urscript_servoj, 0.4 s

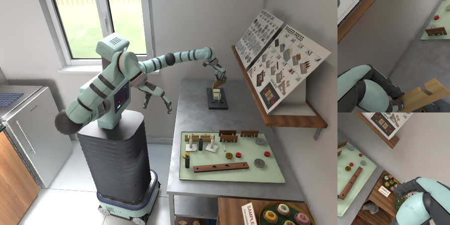R joints 113 92 -58 100 137 -118 77, 456 -327 436, 0 0 -100, 100 0 0, 81, tips 13 -10 103, 18 89 104, 3 90 105. L joints 76 72 -46 68 106 -81 28, 639 415 217, 0 -1 -100, -99 12 0, 0, tips 10 -29 104, 20 -40 105, 7 -44 105. Torso joints 231. Base. Camera 706 -945 874, -26 78 -57, 96 29 -4
servoj([1.9768, 1.6042, -1.0074, 1.7427, 2.3881, -2.0632, 1.3417]) # right
rq_move(0) # right
set_thumb([0.013, -0.010, 0.103]) # right
set_index([0.018, 0.089, 0.104]) # right
set_middle([0.003, 0.090, 0.105]) # right
servoj([1.3188, 1.2643, -0.8065, 1.1854, 1.8493, -1.4050, 0.4956]) # left
rq_move(255) # left
set_thumb([0.010, -0.029, 0.104]) # left
set_index([0.020, -0.040, 0.105]) # left
set_middle([0.007, -0.044, 0.105]) # left
set_torso([0.231])
set_base([0.000, 0.000, 0.0000])

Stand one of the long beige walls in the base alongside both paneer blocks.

servoj([1.9774, 1.6039, -1.0077, 1.7427, 2.3886, -2.0641, 1.3425]) # right
servoj([1.3604, 1.2227, -0.8407, 0.9573, 1.7200, -1.3835, 0.5832]) # left
set_thumb([0.014, -0.050, 0.096]) # left
set_index([0.018, -0.034, 0.102]) # left
set_middle([0.004, -0.035, 0.100]) # left
set_base([0.000, 0.000, 0.0004])
